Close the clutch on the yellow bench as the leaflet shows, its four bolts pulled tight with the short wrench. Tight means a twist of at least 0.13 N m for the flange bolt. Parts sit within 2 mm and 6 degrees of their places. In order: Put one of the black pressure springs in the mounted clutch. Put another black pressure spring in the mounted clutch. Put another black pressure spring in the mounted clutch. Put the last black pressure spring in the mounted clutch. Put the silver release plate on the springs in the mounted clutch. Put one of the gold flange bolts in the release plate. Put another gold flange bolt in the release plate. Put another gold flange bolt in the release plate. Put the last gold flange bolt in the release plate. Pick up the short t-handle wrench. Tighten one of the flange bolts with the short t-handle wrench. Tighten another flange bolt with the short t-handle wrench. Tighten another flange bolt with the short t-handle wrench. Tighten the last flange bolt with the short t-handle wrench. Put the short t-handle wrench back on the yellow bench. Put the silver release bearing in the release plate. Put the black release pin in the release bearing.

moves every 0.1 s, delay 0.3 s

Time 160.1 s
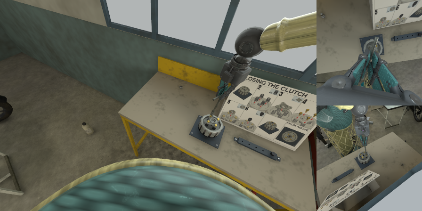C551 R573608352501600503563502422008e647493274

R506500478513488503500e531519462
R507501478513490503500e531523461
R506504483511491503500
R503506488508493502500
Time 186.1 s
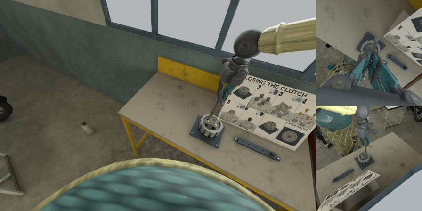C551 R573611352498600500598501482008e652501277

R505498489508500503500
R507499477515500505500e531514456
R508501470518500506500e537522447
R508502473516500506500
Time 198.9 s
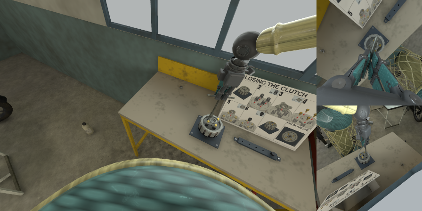C551 R572612352499600500477500403008e645494277

R499499500499554499500
R499499499499554499500
R499499499499554499500e456472503
R499499499498554500500
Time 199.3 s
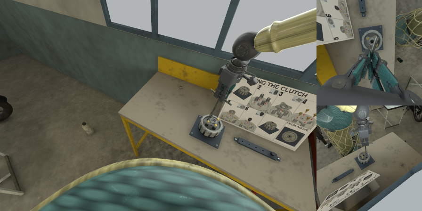C551 R572612352499600501413500451008e633482276

R500499499498554500500
R500499498498554500500e452479504
R498499498499554500500
R498499499499554500500e453485504
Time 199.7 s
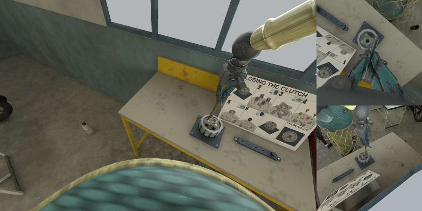C551 R572612352500600501405499530008e615470276

R499499499499554500500
R499499499499553500500
R499499499500553500500e453492505
R499499499500552499510
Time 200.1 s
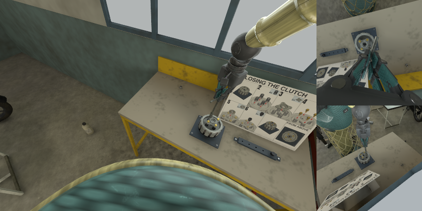C551 R573612352500600500457500590008e593462278

R499499500499536498507
R500499500499514498500
R501500500500502499500
R501500499500499500540
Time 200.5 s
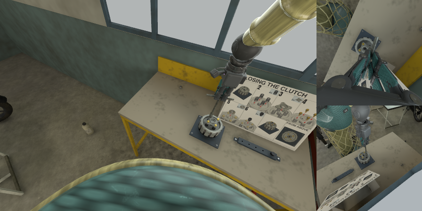C551 R572612352499600500533500595013e574459280

R500492499500493500540e509498492
R499483500500484500540e517495484
R500485500500469500540e529497485
R500494500500454500522e542503492
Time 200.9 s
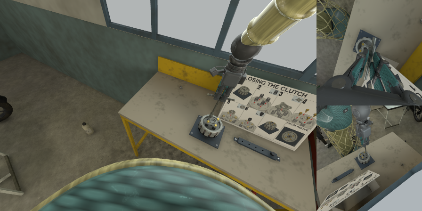C551 R572612352500600500537500593020e569458280

R501500501500447500500e549508495
R501501501500445500500
R500500500500445500500
R499499499500446500500e553518497
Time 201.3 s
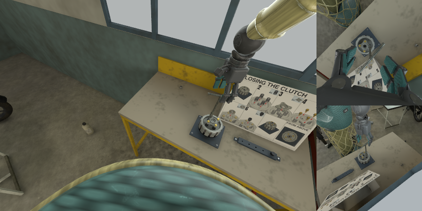C551 R572607352501600500483500599076e581458275

R499500500500446500500
R500501501500446500500
R500500501500446500500e550527499
R499499500500446500500
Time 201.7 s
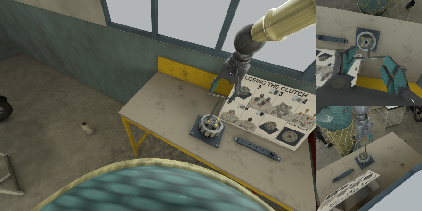C551 R572607352501600500416500554076e604463274

R500500499500445500500
R500500500499445500500e541531501
R500500500499446500500
R500501501500446500500e533530502
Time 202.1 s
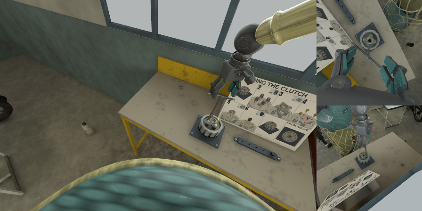C551 R572607352500600501401500484076e625474273

R499500500500445500500
R499500500500445500500e526528503
R499500500500446500500
R500500500500446500500e520526503
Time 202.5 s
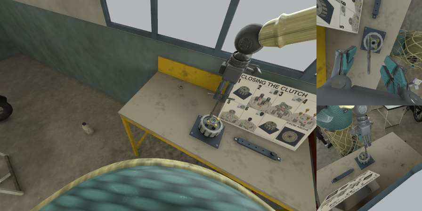C551 R572607352500600500455500411076e641488274

R500500500500446500500
R499500500500447500500e516523503
R499500500500448500500
R499500500500448500500e512520503
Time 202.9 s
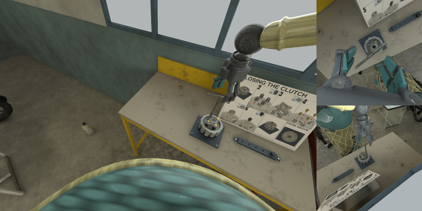C551 R572607352500600500535500406076e651499275

R500500500500447499500
R500500499500447499500e509518503
R499500500499448500500
R499500500499448500500e509517503
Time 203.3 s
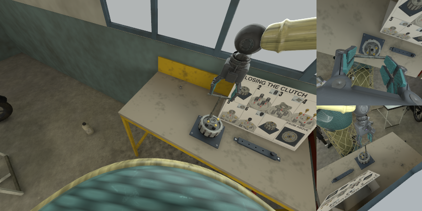C551 R572607352500600500592500460076e657508277

R500500500500457500500
R500501500500478500500
hold
hold
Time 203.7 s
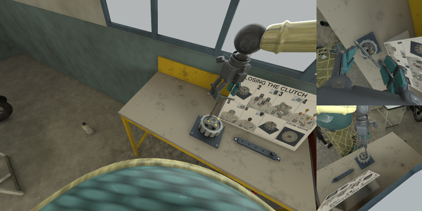C551 R572607352500600499593500536076e661515278

R499509499500492500500
R499518499500489500460
R500514500500511500460
R500504501500537500460e496494500
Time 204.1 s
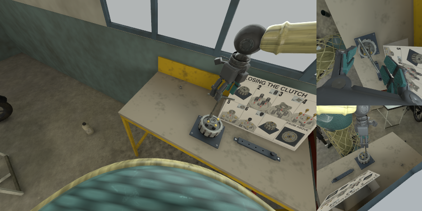C551 R572608352500600500588500547076e662517278

R499499499501549500460e495490498
R498499499501551500490
R499500500500551500476
R499500501500552500500e492486499
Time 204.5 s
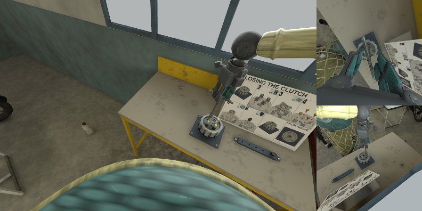C551 R572612352500600499598500521026e661517279

R499499500500553500500
R500499499500553500500
R500499499500553500500e488481497
R499499500500554500500
